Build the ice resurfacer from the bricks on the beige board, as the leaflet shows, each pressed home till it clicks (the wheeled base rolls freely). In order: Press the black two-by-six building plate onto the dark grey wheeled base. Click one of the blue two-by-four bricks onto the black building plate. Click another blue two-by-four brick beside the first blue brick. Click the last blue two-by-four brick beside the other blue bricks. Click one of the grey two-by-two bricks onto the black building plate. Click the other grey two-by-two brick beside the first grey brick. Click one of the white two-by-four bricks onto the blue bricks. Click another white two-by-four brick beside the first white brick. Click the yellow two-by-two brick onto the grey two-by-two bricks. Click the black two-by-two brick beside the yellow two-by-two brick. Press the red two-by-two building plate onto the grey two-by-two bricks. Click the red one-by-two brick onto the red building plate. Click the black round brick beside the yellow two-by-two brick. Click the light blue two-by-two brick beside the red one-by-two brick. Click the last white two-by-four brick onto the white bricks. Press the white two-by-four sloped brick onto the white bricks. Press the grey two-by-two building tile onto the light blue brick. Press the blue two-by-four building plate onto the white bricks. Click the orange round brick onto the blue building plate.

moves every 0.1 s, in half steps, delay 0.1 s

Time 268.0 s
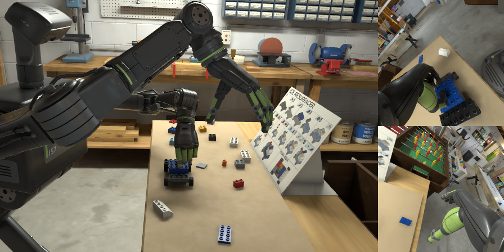C519 R528557425499600501597501476096t515488623i521606624m504606625r487607622l472604602e450544388 L497623504500600500497500600013t518472606i518434608m506456571r490460562l478460556e462596589

Lt500495500i500505500r500500504l500500502
hold
L496498501i500505500l500500501
Li501505500
L496498503t500499500i501505500
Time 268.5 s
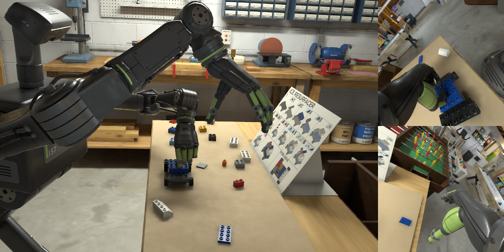C519 R528557425499600501597501476096t515488623i521606624m504606625r487607622l472604602e450544388 L497623504500600500497500600005t518467606i518439608m506457574r490460566l479461559e462596589

Lt500498500i501505500
L498500500t500497500i500505500
L498502500t500497500i500505499
L498506500t500497500i501505499
L498510500t500497500
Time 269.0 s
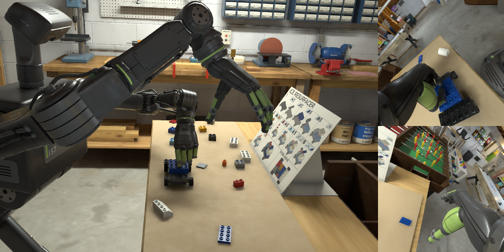C519 R528557425499600501597501476096t515488623i521606624m504606625r487607622l472604602e450544388 L497623505500600500497500600000t518464606i519446608m506457574r490460566l479461560e461596590

L496516499t500497500i500502500
L496524499
L496530501t500497501
L496534503
L496540503
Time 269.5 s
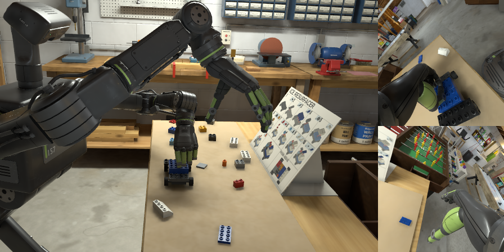C519 R527557425499600501597501476096t515488623i521606624m504606625r487607622l472604602e450544388 L497625504501600499497501600000t517461605i520449605m506457574r490460566l479461560e461596590

hold
L497536504
L497516504t500503502i499498503
L497496504t501500501i500499502m500500499r500500499l500500499e502490502
L496492503t501497499i500502500m500500497r500500497l500500497
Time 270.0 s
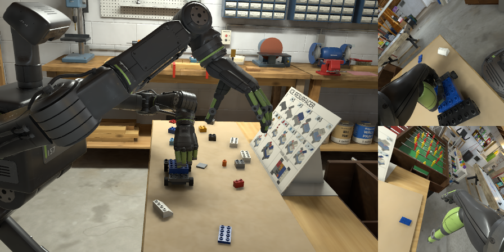C519 R527557425499600501597501476096t515488623i521606624m504606625r487607622l472604602e450544388 L497624504500600499497501600000t517461605i520449605m506457574r490460566l479461560e461596590

Lt501493497i501505498l501500497
Lt501493497m500500497r500500497
Li501505498m500500497r500500497l501499498
Lt501494497m500500497r500500497l500500498
Lm500500497r500500497l500500498
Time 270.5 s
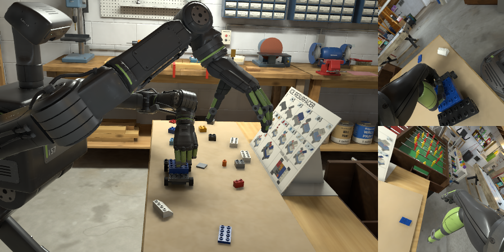C519 R527557425499600501597501476096t515488623i521606624m504606625r487607622l472604602e450544387 L497624505500600500497500600000t518460605i520449606m506457570r490460562l479460556e461595590

L499496496t501493497i501506497m500500497r500500497l500500498
L499496496t500495498i500504498m500500497l500499498
Lt500499500i499500500m500500497r500499497l500499498
Li499500500m500499498r499499499l500499499
L498496498m500499501r499498500l500500501
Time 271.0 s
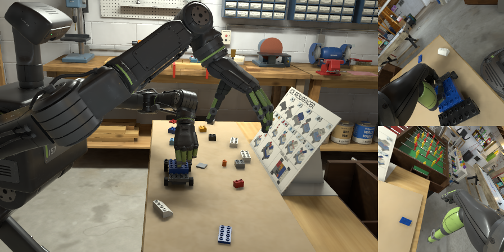C519 R528557425499600501597501476096t515488623i521606624m504606625r487607622l472604602e450544387 L497624504500600500497500600000t517460606i519448607m506456565r490459558l479459552e461595590

L496484501m500500502r500499502
L496470501m500500503
L498462500r500500502l501500501
L498464498
L498478498
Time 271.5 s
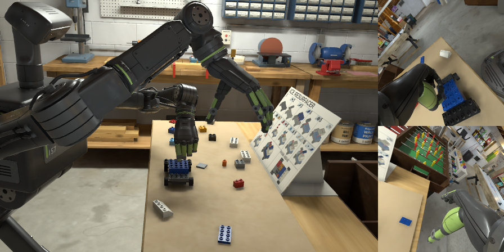C519 R528557425499600501597501476096t515488623i521606624m504606625r487607622l472604602e450544387 L497618505500600500497500600000t517460606i519448607m506456567r490458560l479460554e462594590

hold
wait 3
L496498499
hold
hold
hold
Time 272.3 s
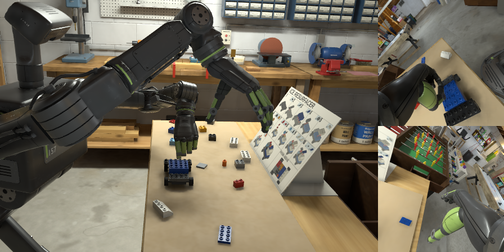C519 R528557425499600501597501476096t515488623i521606624m504606625r487607622l472604602e450544387 L497616505500600500497500600000t517460606i519448607m506456568r490458560l479459554e463593589

B499503500
B496512500
B491524500
B487537500
B483546500
B481553500
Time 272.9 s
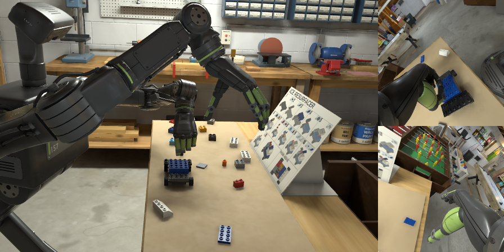C519 R527557433499600501597501475096t515488623i521606624m504606625r487607622l472604602e449543397 L496616513500600501497499600000t517460606i519448607m506456568r490458560l479459554e462593599

B480556500
B480555500
B481551500
B484544500
B488534500
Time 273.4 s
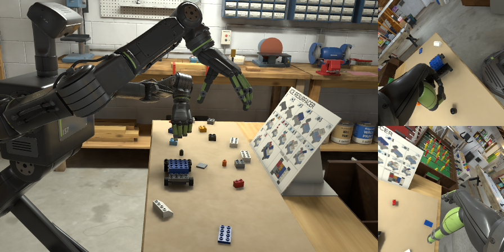C519 R523557466499600500597501476096t515488623i521606624m504606625r487607622l472604602e446544428 L493616545500600500497500600000t517460606i519448607m506456568r490458560l479459554e459593630

B492522500
L499498492 B496510500
hold
Li500502499
hold
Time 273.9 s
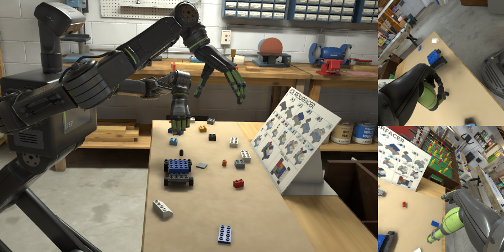C519 R522557476499600501597501476096t515488623i521606624m504606625r487607622l472604602e445544438 L491616556500600500497500600000t517460606i519448607m506456568r490458560l479459554e458593640

hold
hold
hold
hold
hold
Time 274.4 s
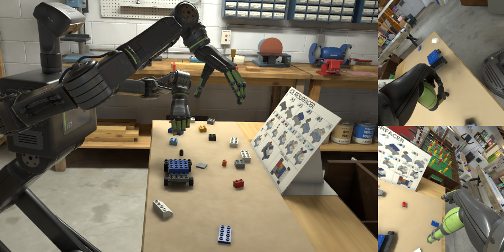C519 R522557476499600500597501476096t515488623i521606624m504606625r487607622l472604602e445544439 L491616556500600500497500600000t517460606i519448607m506456568r490458560l479459554e457593641

hold
R489492491 L497490510500502500500
R478486483 L498482527500508500500t500501500i500498500m500500502r500501501l500500501
R455492462 L496484557500516500500t500508502i499491501m500501504r500500502l501501503
R432504441 L496494587500524500500t500512500i498486500m500501504r500499503
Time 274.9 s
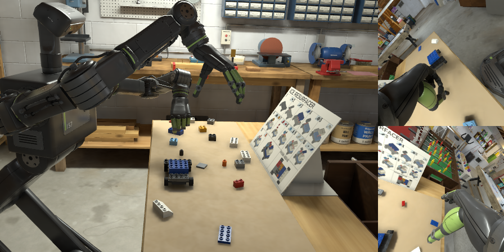C519 R520556474499600501597501475096t515488623i521606624m504606625r487607622l472604602e444543437 L492615559500600500499500600000t517460606i519448607m506456568r490459560l479459555e456592642

R417518426 L496504607500530500500t500512501i498487500m500501504r500499503l500502503
R413524423 L497514615500532500500i499493500m500500502r500500502l500500502
R413530423 L498522617502532500500t500503500m500499502l500500502
R415534423 L498526617502532500500r500501501
R415536423 L497532611502532502500r500501501
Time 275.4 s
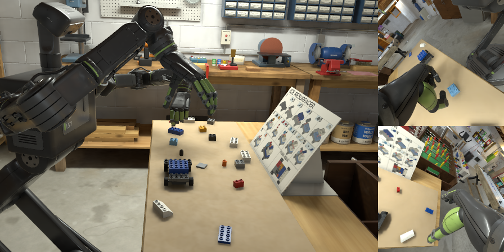C519 R500561456500600501597500475096t515488623i521606624m504606625r487607622l472604602e428550415 L491617587501600499525500597014t517473607i517433608m507457573r490458564l479461559e442584652

R415536423 L497534601502530502500
R415538423 L497536583502524500500r500501501
R415540425 L498532563502518500500
R415542425 L499528538502512500500
R416544427 L498520516
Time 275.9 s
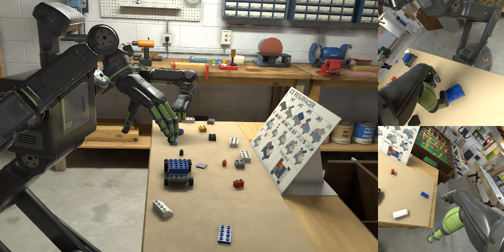C519 R478571436500600501597500476096t515488623i521606624m504606625r487607622l472604602e402562399 L491626612500600499547500588014t517473607i517433608m507456574r490460566l479461559e436580655

R417544426 L499510504
R420546428 L498502500
R425548433
R431548439
R445544449
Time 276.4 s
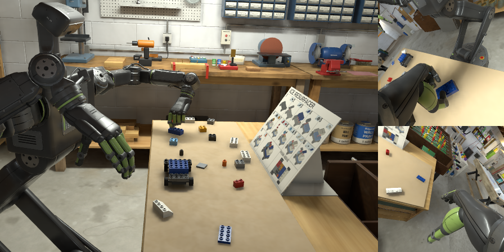C519 R456584416500600501597500476096t515488623i521606624m504606625r487607622l472604602e370572396 L491629614500600500549500587014t517473607i517433608m507456574r490460566l479461559e436581655

R461536463
R477528479
R488520489
R496512497
hold
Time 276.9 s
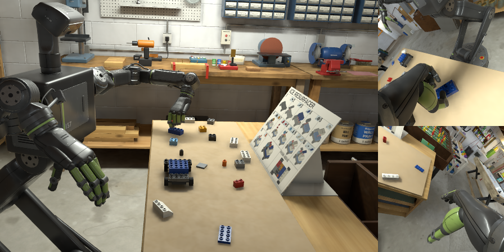C519 R446593408500600501597500476096t515488623i521606624m504606625r487607622l472604602e353574401 L491629614500600500549500587014t517473607i517433608m507456574r490460566l479461559e436581655

hold
hold
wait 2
R502496498 L502500500
hold
L502498502
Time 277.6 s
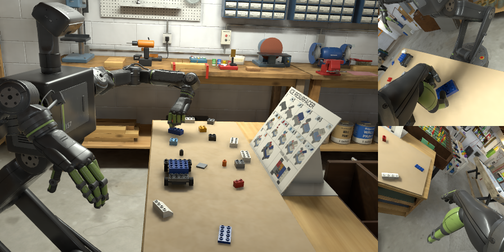C519 R446593407500600501597501475096t515488623i521606624m504606625r487607622l472604602e353574401 L491629614500600500549500587014t517473607i517433608m507456574r490460566l479461559e436581655

hold
hold
L503504504500504500500
L505510507500506500500
L505512507
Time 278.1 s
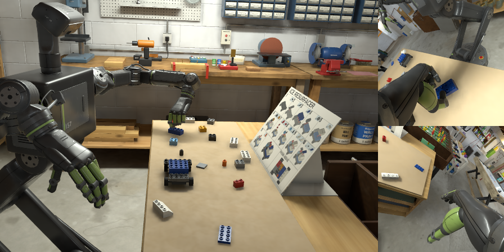C519 R446593407500600501597500475096t515488623i521606624m504606625r487607622l472604602e353574401 L491630615500600500551500586014t517473607i517433608m507456574r490460566l479461559e437581655

L503512504
L500510500
L500506500
L500502500
hold
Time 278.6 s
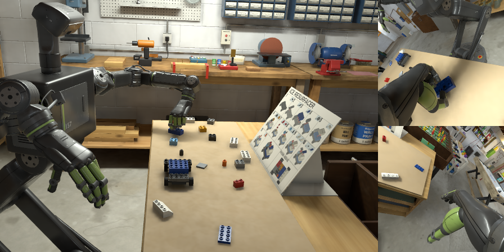C519 R446593407500600501597501475096t515488623i521606624m504606625r487607622l472604602e353574401 L492633616500600500552500586014t517473607i517433608m507456574r490460566l479461559e437582655

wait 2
Lt500495500i500505500
hold
Li500505500
Lt500498500i500505500
Lt500502499i500501499
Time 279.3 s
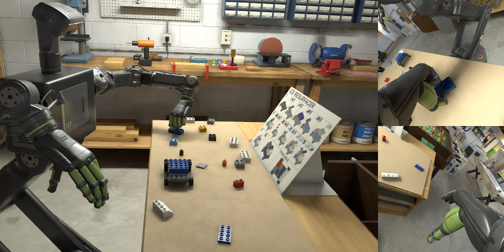C519 R446593407500600501597501475096t515488623i521606624m504606625r487607622l472604602e353574401 L492633616500600500552500586008t517469607i518437608m507456574r490460566l479461559e437582655

Lt500499498i501504498m500500499r500500499l500500499
Lt500495496i501506496m500500497r500500497l500500497
Lt501493497i501506497l501500497
Lt501493497i502508497m500500497r500500497
Lt501493497i502509496m500500497r500500497l501499498
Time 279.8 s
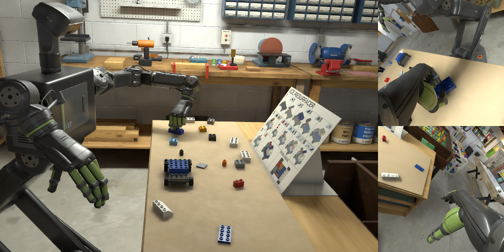C519 R446593407500600501597501475096t515488623i521606624m504606625r487607622l472604602e353574401 L492633616500600500552500586008t518469606i518438608m507456571r490460563l479461557e437582655

Lm500500497l500500498
Lt500494497i501508496m500500497r500500497l500500498
Lt500497498i501505497m500500497r500500497l500500498
L500492500i501505498m500500497l500499498
L500478500r500499499
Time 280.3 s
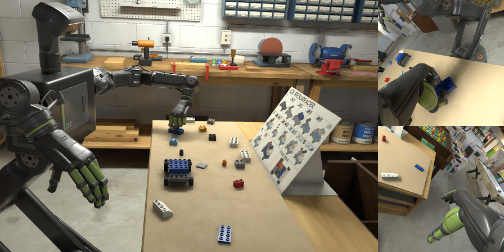C519 R446593407500600501597501475096t515488623i521606624m504606625r487607622l472604602e353574401 L492633616500600500552500586008t518470607i518438608m507456566r490460559l479460554e437582655

L500464498i500505498l500499499
L499454494r499498500
L501452476500498500500
L503458447500492502500
L505468417500488502500
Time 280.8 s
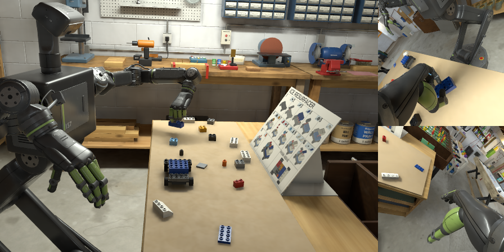C519 R446593407500600501597501475096t515488623i521606624m504606625r487607622l472604602e353574401 L492622612500600500550500586008t518469606i518438608m507456565r490458558l478459552e438582655

L508474394500486500500r500500499e536520481
L507476384500484500500i501506497e545524474
L506478380500482500500t499496498m500499499r500499499
L506484382498482500500t500496498i502507496m500499498r500499499l500499499
L506486382498484498500t500495498i502508496
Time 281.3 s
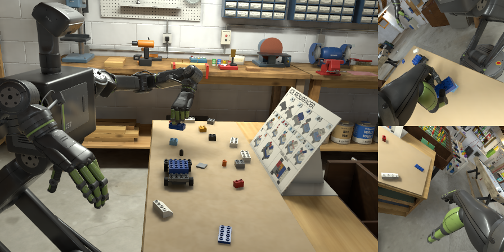C519 R446593407500600501597501475096t515488623i521606624m504606625r487607622l472604602e353574401 L493616583500600501538499593008t518469607i518438608m507455564r490458557l478459552e449588648

L506488382498484498500t500494497i502509495r500499499
L506488382500482500500t500493497
L504490382500482500500r500500499
L504492380498482498500e557510430
L504494382498482498500r500500499e555504426
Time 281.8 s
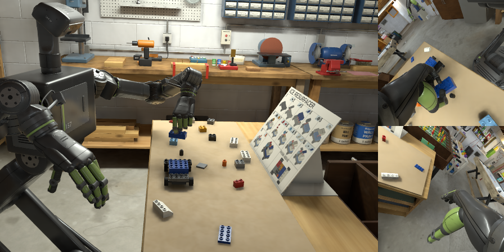C519 R446593407500600501597501475096t515488623i521606624m504606625r487607622l472604602e353574401 L495613551500600501523499597008t518469607i518438608m507455563r490457556l478458551e466595632

L506494382498482500500
L506496382498484500500
R500498502 L507498384500484498500
L505502388500484498500
L506506392498484500500
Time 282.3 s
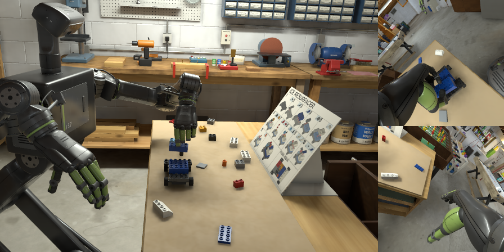C519 R446593407500600501597501475096t515488623i521606624m504606625r487607622l472604602e353574401 L496612519500600501508499600008t518469607i518438608m507455563r490457556l478458551e479596609

L506510406498484500500
L504512427500488498500
L504514451500492498500
L502514473t500494497i501508496
L501512492498498500500
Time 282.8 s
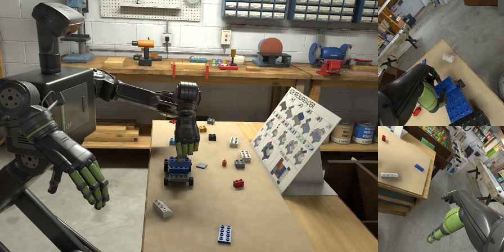C519 R446593407500600501597501475096t515488623i521606624m504606625r487607622l472604602e353574401 L497615498500600501497499600008t518469607i518438608m507455563r490457556l478458551e484596590

hold
L498500502t500493497i502509496
hold
hold
hold
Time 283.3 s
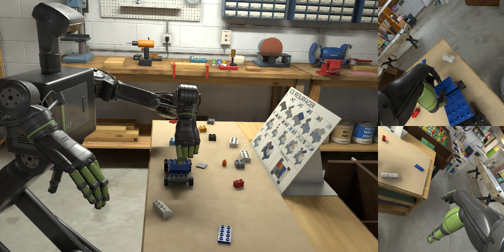C519 R446593407500600501597501476096t515488623i521606624m504606625r487607622l472604602e353574401 L497617497499600500497500600008t518470607i518438608m507455563r490457556l478458551e484597589

L499498504i501509495
L499498506t500495497i501507496
Lt500496498i501506497
hold
L498498502r500500501
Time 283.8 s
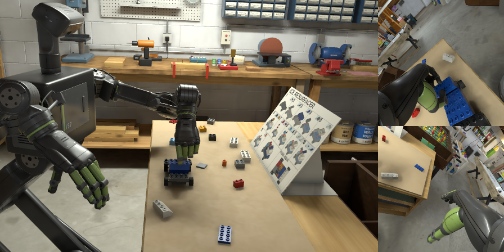C519 R446593407500600501597501475096t515488623i521606624m504606625r487607622l472604602e353574401 L497617497500600500497500600008t518470607i518438608m507455563r490457556l478458551e484597589

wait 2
Li501507497r500500499
Lt500495498
Lt500495497
hold
Li501507496
hold
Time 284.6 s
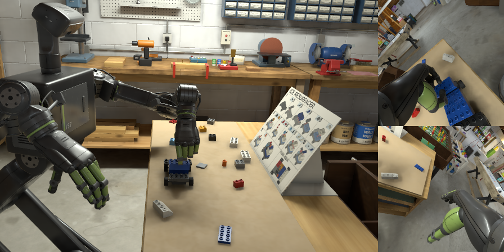C519 R446593407500600501597501475096t515488623i521606624m504606625r487607622l472604602e353574401 L497617497499600500497500600008t518470607i518439609m507455563r490457556l478458551e484597589

Lt500494497
hold
Li502508496
hold
Lt500493497
hold
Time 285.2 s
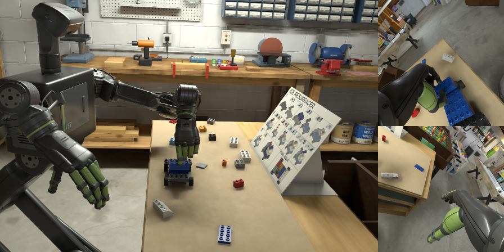C519 R446593407500600501597501475096t515488623i521606624m504606625r487607622l472604602e353574401 L497617497499600500497500600008t518470607i518439609m507455563r490457556l478458551e484597589

hold
L498498498502502500500
L499502496504502499500
L499510496
L498516500
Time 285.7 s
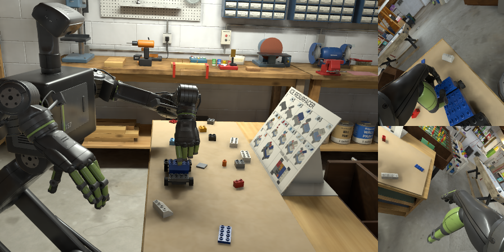C519 R446593407500600501597501475096t515488623i521606624m504606625r487607622l472604602e353574401 L497617497500600502498498600008t518470607i519439609m507455563r490457556l478458551e484597588

L499518504
L499518506
L499514504
L498510502
L498508502
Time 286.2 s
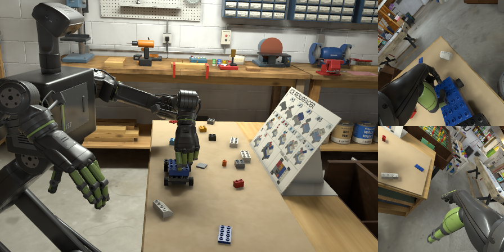C519 R446593407500600501597501475096t515488623i521606624m504606625r487607622l472604602e353574401 L497622497500600502498498600008t518470607i519439609m507455563r490457556l478458551e483600589

L498506502
L498502502
hold
Lt500492496i501509495
hold
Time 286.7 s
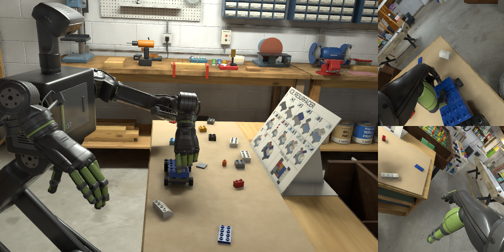C519 R446593407500600501597501475096t515488623i521606624m504606625r487607622l472604602e353574401 L497623497500600502498498600008t518470607i519439608m507455563r490457556l478458551e483600589

hold
L500510502
L500518502
L501524504
L501530504
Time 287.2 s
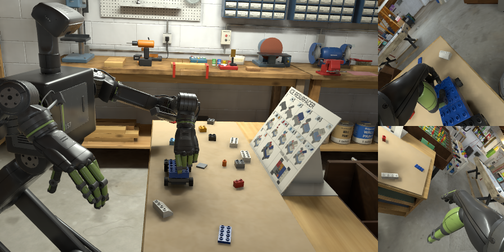C519 R446593407500600501597500475096t515488623i521606624m504606625r487607622l472604602e353574401 L497624496500600501498499600008t518470607i518438607m507455563r490457556l478458551e483601589

hold
L501522506
L501510506
L501496504
L501494504
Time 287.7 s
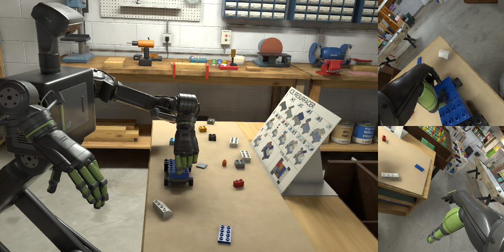C519 R446593407500600501597501475096t515488623i521606624m504606625r487607622l472604602e353574401 L497625497500600502498498600008t518470607i518438607m507455563r490457556l478458551e483601589

hold
hold
hold
hold
Lt500493496i501507497
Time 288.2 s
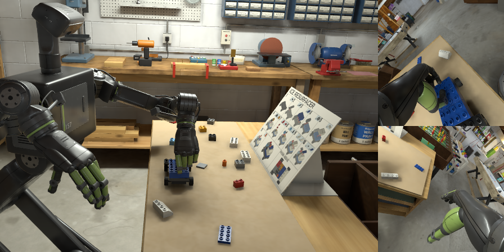C519 R446593407500600501597501475096t515488623i521606624m504606625r487607622l472604602e353574401 L497624497500600502498498600008t518470607i518439608m507455563r490457556l478458551e483601589

L500496500t500498499i500502499
Lt500501500i500499500
L498496502t500504500i500497500
Li500496500
Lt500502500m500501503r500501502l500501501
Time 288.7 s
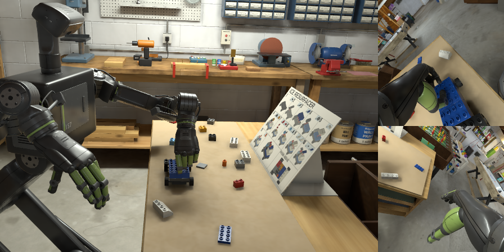C519 R446593407500600501597501475096t515488623i521606624m504606625r487607622l472604602e353574401 L497624497500600502498498600012t518472607i518437608m507455563r490457556l478458551e483601589

L498496502m500501505r500502504l500500503
L498492502498502498500t499499499m500500506r500501503l501502505
L498488502496502499500m500500506r500501506l500501503
L500490502m500500505r500501505l501502504
Lm500501504r500501505
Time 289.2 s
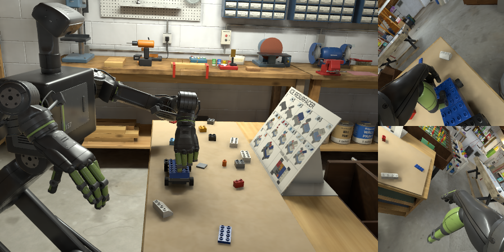C519 R446593407500600501597501475096t515488623i521606624m504606625r487607622l472604602e353574401 L497622497500600500499500600013t517473607i518435608m507456571r490459562l478460556e483601590

L498498502r500500502l501501503
Lr500500502
Lm500500501
Ll500500501
Lt500495500i500505500
hold
Li500505500
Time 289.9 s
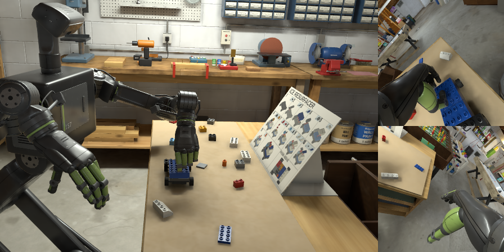C519 R446593407500600501597501475096t515488623i521606624m504606625r487607622l472604602e353574401 L497622497500600500498500600011t517472607i518436608m507457574r490460566l479461559e483601590

Lt501498500i501505500
Lt501498500i501505500
Lt500498500i500505500
Lt500497500i501505500
Lt500497500i501505500
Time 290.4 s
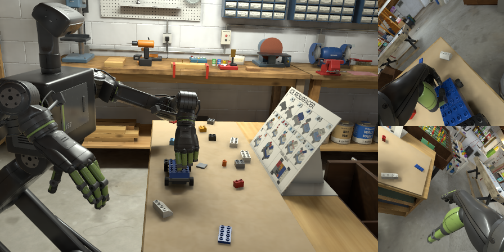C519 R446593407500600501597501475096t515488623i521606624m504606625r487607622l472604602e353574401 L497622497500600500498500600001t518466607i519444608m507457574r490460566l479461560e483601590

Lt500497500
Lt500496500
hold
L499500504t500496500
Lt500495499
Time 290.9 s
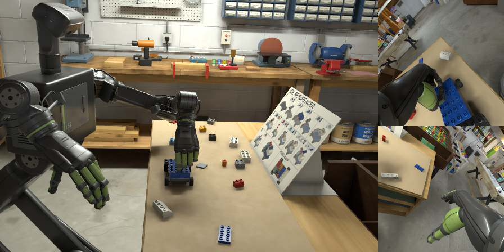C519 R446593407500600501597501475096t515488623i521606624m504606625r487607622l472604602e353574401 L497622497500600500498500600000t518462607i520448608m507457574r490460566l479461560e483601590

L499502504t500498498i500503498
L499506504t500498498m500500497r500500497l500499498
L498512502l501500497
L498516502m500500497r500500497l501500497
L498522502m500500497r500500497l500500498
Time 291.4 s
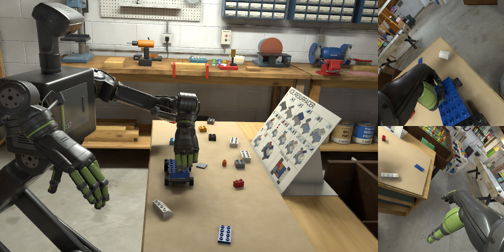C519 R446593407500600501597501475096t515488623i521606624m504606625r487607622l472604602e353574401 L497624497500600500498500600000t517460606i519450607m507457572r490460564l479461558e482601590

L499528504t501495498i501504499r500499498e495510507
L499536504t501492496i501507497m500500497r500499497l500499498e495510507
L499542504t501492497m500500497r500500497l501499498
L497540504m500500497r500500497l501499498
L495536505i499506499m500500497r500499497l500499498
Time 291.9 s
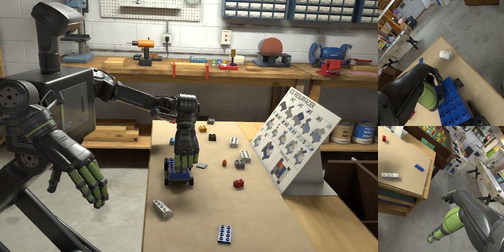C519 R446593407500600501597500476096t515488623i521606624m504606625r487607622l472604602e353574401 L498625497501600498498502600000t518460604i522450605m507457568r490459560l479460555e482602591

L495514507m500500497l500500498
L495494507m500499498r499499498l500499498
L496492503m500499498
L498494500m500499499r499499499l500499499
hold
